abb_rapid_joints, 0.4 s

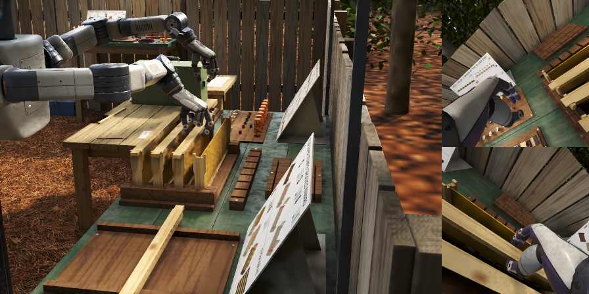R joints 92 -1 -94 81 -125 85 -89, 581 122 136, 1 1 -100, 99 -10 1, 34, tips 14 22 124, 23 71 125, 7 71 125, -10 43 59, -21 39 55. L joints 128 74 -120 93 93 -60 12, 574 454 244, 0 1 -100, -99 10 0, 21, tips 15 -29 125, 24 -65 125, 7 -65 125, -10 -40 65, -21 -39 60. Torso joints 677. Base. Camera 779 -1493 603, -7 95 -30, 100 7 0
T_ROB_R: MoveAbsJ [91.6,-1.3,-94.1,80.7,-125.3,85.3,-89.1], vmax, fine, tool0;
T_ROB_R: g_MoveTo 34.5;
T_ROB_R: Set_thumb [14.4,22.0,124.5];
T_ROB_R: Set_index [23.5,71.4,125.4];
T_ROB_R: Set_middle [6.6,71.5,125.3];
T_ROB_R: Set_ring [-9.7,42.7,58.8];
T_ROB_R: Set_little [-21.4,38.7,55.2];
T_ROB_L: MoveAbsJ [128.2,74.4,-120.4,92.6,92.6,-59.9,11.6], vmax, fine, tool0;
T_ROB_L: g_MoveTo 21.2;
T_ROB_L: Set_thumb [14.6,-28.9,124.5];
T_ROB_L: Set_index [23.7,-65.3,125.2];
T_ROB_L: Set_middle [6.7,-65.0,125.3];
T_ROB_L: Set_ring [-9.5,-39.6,65.4];
T_ROB_L: Set_little [-21.2,-38.6,59.5];
Set_torso [677.2];
Set_base [0.0,0.0,0.0];

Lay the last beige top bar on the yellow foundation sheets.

T_ROB_R: MoveAbsJ [91.8,-1.3,-93.9,80.8,-125.2,85.5,-89.2], vmax, fine, tool0;
T_ROB_R: g_MoveTo 34.3;
T_ROB_R: Set_thumb [14.6,22.0,124.4];
T_ROB_R: Set_index [23.5,72.0,125.4];
T_ROB_R: Set_middle [6.5,72.1,125.3];
T_ROB_R: Set_ring [-9.7,39.6,63.9];
T_ROB_R: Set_little [-21.2,38.8,56.9];
T_ROB_L: g_MoveTo 21.1;
T_ROB_L: Set_thumb [14.6,-29.0,124.5];
T_ROB_L: Set_index [23.7,-65.1,125.2];
T_ROB_L: Set_ring [-9.6,-39.7,64.7];
T_ROB_L: Set_little [-20.6,-38.8,58.9];
Set_base [0.2,0.0,0.0];
